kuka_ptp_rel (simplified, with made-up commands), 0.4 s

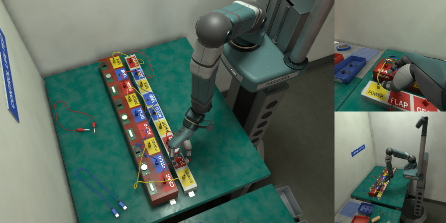R joints -33 55 131 -59 48, 446 287 121, 9 59 -80, 100 -7 6, 14, tips 15 26 124, 15 68 125, 6 43 74. Torso joints 783. Base. Camera 689 729 1226, -21 -51 -83, -92 38 0

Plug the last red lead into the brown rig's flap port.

PTP_REL {A1 1.54, A2 -5.54, A3 2.93, A4 3.02, A5 -0.24}
GRIP(20.2)
SET_thumb({thumb_x -0.1, thumb_y -3.5, thumb_z 0.3})
SET_index({index_x 0.1, index_y 4.1, index_z 0.0})
